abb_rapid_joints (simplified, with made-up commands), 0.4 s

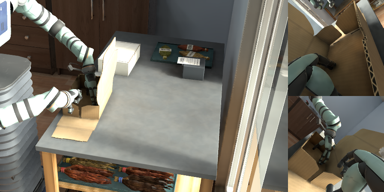R joints 24 29 -25 101 97 -67 -33, 436 -54 100, 10 41 -91, 21 88 42, 27, tips 13 12 90, 13 67 92, 5 37 62. L joints 25 44 -40 104 66 -58 5, 431 149 13, 2 -2 -100, -60 80 -3, 81, tips 13 8 103, 17 -88 105, 3 -90 105. Torso joints 255. Base. Camera 942 -1353 982, -15 84 -51, 98 20 4
T_ROB_R: MoveAbsJ [23.9,29.0,-25.1,101.0,97.0,-66.8,-32.6], v10, fine, tool0;
T_ROB_R: g_MoveTo 27.3;
T_ROB_R: Set_thumb [12.8,11.8,90.4];
T_ROB_R: Set_index [13.0,66.6,91.6];
T_ROB_R: Set_middle [5.2,36.7,62.4];
T_ROB_L: MoveAbsJ [24.7,43.9,-40.4,103.6,66.0,-57.7,5.2], v10, fine, tool0;
T_ROB_L: g_MoveTo 80.6;
T_ROB_L: Set_thumb [12.9,7.9,102.6];
T_ROB_L: Set_index [17.5,-88.2,104.5];
T_ROB_L: Set_middle [3.4,-89.9,105.3];
Set_torso [254.9];
Set_base [0.0,0.0,0.0];

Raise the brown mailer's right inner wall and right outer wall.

T_ROB_R: MoveAbsJ [21.6,36.0,-23.2,96.8,99.9,-69.0,-36.5], v300, fine, tool0;
T_ROB_R: g_MoveTo 27.2;
T_ROB_R: Set_thumb [12.6,11.7,90.4];
T_ROB_R: Set_index [12.9,66.8,91.6];
T_ROB_R: Set_middle [5.2,36.7,63.0];
T_ROB_L: MoveAbsJ [25.5,43.1,-41.3,101.9,66.4,-58.8,5.4], v20, fine, tool0;
T_ROB_L: Set_thumb [13.0,5.3,103.3];
T_ROB_L: Set_index [17.5,-89.4,104.5];
T_ROB_L: Set_middle [3.5,-89.9,106.3];
